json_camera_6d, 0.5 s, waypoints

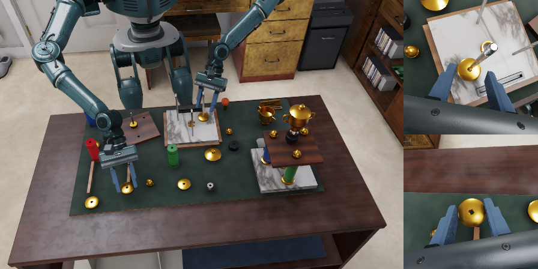R -234 159 994, 22 97 14, -94 25 -24, 41. L 12 -106 1211, -23 93 30, -91 -31 28, 46. Base. Camera 925, -1 -66 -76
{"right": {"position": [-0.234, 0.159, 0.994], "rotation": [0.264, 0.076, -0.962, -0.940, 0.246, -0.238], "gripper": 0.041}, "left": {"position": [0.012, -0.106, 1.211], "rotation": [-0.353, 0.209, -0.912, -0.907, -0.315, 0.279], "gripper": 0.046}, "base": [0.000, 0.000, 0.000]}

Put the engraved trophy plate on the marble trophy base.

{"right": {"position": [-0.131, 0.035, 1.008], "rotation": [0.605, -0.111, -0.788, -0.595, 0.594, -0.541], "gripper": 0.032}, "left": {"position": [0.107, -0.183, 1.243], "rotation": [-0.689, 0.255, -0.679, -0.680, -0.552, 0.482], "gripper": 0.025}, "base": [0.000, 0.000, 0.000]}
